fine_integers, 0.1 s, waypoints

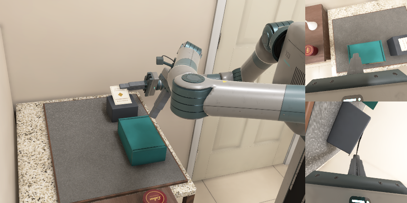R 636 -487 117, 98 22 -1, -8 37 93, 0. L 537 -136 203, 41 9 -91, 21 -98 0, 0. Base. Camera 718 900 901, -14 -84 -52, -99 11 8
63617,-48651,11676,7861,14938,10847,17,53659,-13648,20258,-30088,-3127,-6651,0,0,0,0

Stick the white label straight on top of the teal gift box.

62930,-45641,16664,7763,14936,10868,0,53612,-13667,20220,-30087,-3128,-6656,0,-27,-39,-2
